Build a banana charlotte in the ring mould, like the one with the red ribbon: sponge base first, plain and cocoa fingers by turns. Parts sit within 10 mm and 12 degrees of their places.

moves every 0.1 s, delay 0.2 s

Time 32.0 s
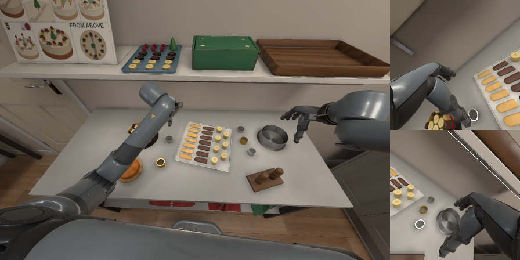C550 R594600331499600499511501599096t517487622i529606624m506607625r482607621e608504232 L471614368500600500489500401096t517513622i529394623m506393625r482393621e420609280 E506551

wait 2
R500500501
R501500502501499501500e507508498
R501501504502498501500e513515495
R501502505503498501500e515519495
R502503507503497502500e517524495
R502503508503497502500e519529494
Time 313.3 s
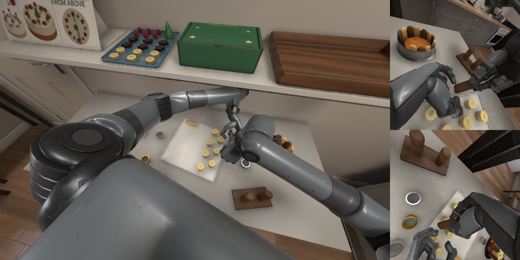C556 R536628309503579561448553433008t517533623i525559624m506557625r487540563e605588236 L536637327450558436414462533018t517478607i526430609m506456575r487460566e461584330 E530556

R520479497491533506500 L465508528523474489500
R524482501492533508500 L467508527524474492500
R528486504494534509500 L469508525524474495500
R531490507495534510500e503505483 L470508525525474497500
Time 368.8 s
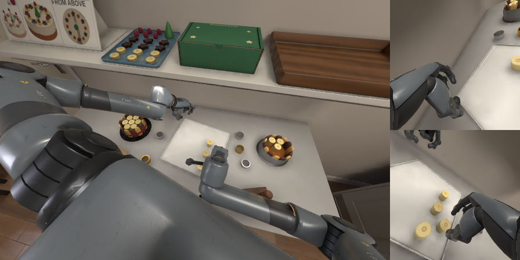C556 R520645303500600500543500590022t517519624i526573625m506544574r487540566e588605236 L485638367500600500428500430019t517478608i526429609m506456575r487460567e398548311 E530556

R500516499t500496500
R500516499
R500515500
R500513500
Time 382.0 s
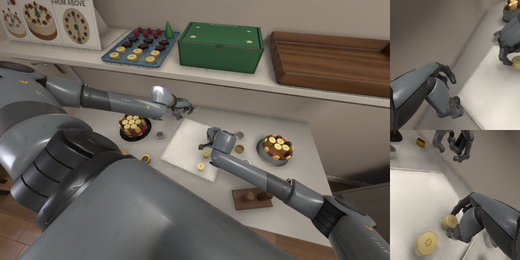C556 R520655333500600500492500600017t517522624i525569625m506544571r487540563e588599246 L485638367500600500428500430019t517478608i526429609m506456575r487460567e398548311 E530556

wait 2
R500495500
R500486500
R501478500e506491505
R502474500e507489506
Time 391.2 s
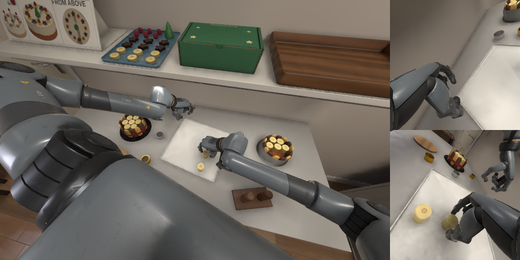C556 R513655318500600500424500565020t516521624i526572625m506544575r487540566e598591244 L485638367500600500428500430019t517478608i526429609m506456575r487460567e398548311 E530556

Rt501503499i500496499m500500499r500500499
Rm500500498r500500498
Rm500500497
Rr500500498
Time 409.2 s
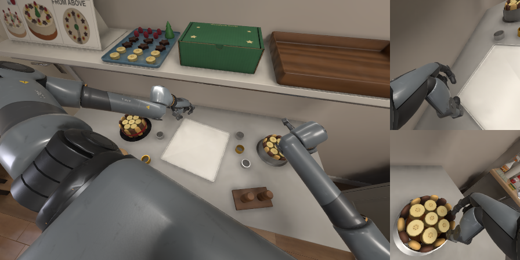C556 R612638311477597494593524527023t516519624i526573625m506544573r487540565e603598217 L485638367500600500428500430019t517478608i526429609m506456575r487460567e398548312 E530556

R517494500498496505500r500500501
R509496500
hold
hold
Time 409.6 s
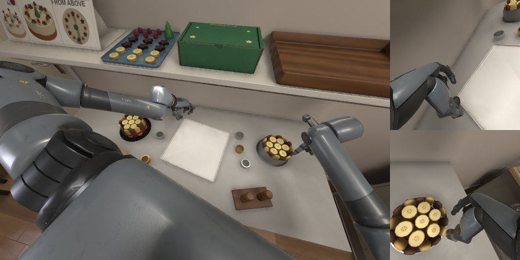C556 R618636311471595490590531532022t516519624i526573625m506544575r487540567e606595217 L485638367500600500428500430019t517478608i526429609m506456575r487460567e398548311 E530556

R501500500
hold
hold
hold
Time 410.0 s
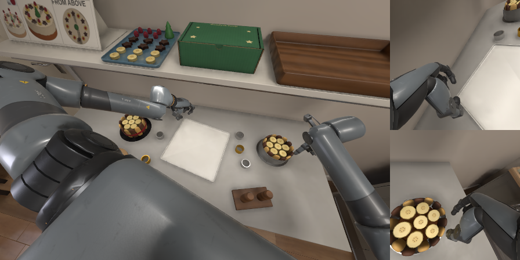C556 R618636311471595490590531532022t516519624i526573625m506544575r487540567e606595217 L485638367500600500428500430019t517478608i526429609m506456575r487460567e397548311 E530556

R500500497500499499500t500495500i500505500
R500500494501497499500t500490500i501510500
R501500488502492497500t500485500i501515500
R502500482502488495500t501483500i502516500
R503501478502487495500t501484500i502517500
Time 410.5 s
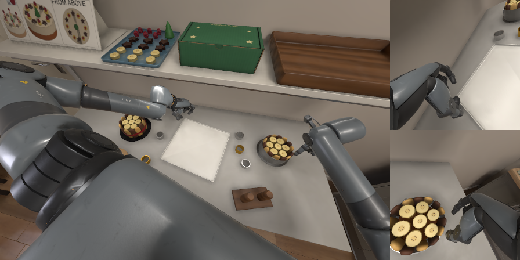C556 R619636308474596490588528537036t516510624i527583625m506544575r487540567e606595213 L485638366500600500428500430019t517478608i526429609m506456575r487460567e397548311 E530556

R503501477503486495500t500484498i501513499e505490465
R503501476504485494500t500488498i501510498
R502500477504485495500
R502501476504485495500
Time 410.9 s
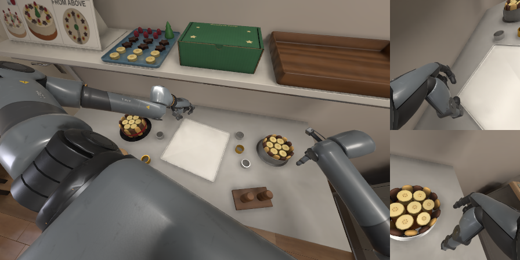C556 R620637298485598490580518556065t517490623i529601625m506544575r487540567e608591198 L485638367500600500428500430019t517478608i526429609m506456575r487460567e397548311 E530556

R503501476504486495500
R503501476504486496500
R503501477505486496500
R503501478505486496500
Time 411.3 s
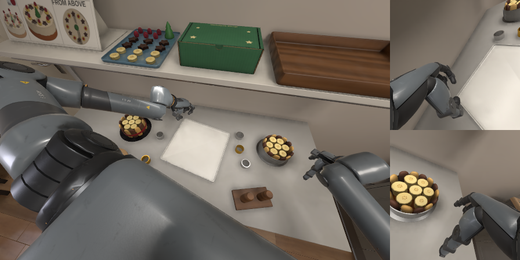C556 R621637289493600493569510572070t517487622i529605624m506544575r487540567e608584182 L485638367500600500428500430019t517478608i526429609m506456575r487460567e398548311 E530556

R502500479505487497500
R501500485503491498500
R501501492502495499500
hold
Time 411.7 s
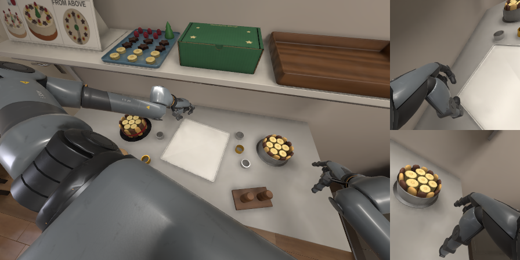C556 R622637280500600500552501585071t517487622i529605624m506544575r487540567e605576170 L485638367500600500428500430019t517478608i526429609m506456575r487460567e398548312 E530556

hold
hold
hold
hold
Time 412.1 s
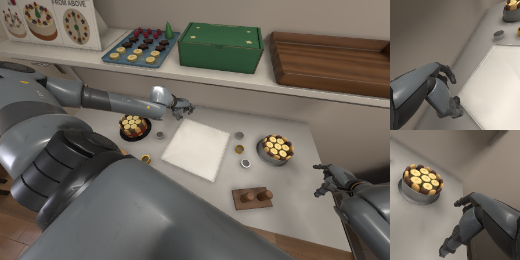C556 R622638279500600500551500586071t517487622i529605624m506544575r487540567e605575168 L485638367500600500428500430019t517478608i526429609m506456575r487460567e397548311 E530556

hold
hold
hold
hold
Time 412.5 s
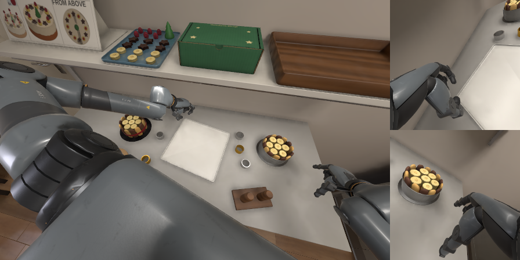C556 R622638279500600500551500586071t517487622i529605624m506544575r487540567e605575169 L485638367500600500428500430019t517478608i526429609m506456575r487460567e398548312 E530556

hold
hold
hold
hold
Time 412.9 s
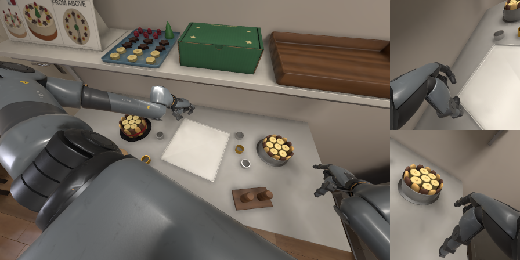C556 R622638279500600500551500586071t517487622i529605624m506544575r487540567e605575169 L485638367500600500428500430019t517478608i526429609m506456575r487460567e397548311 E530556

done
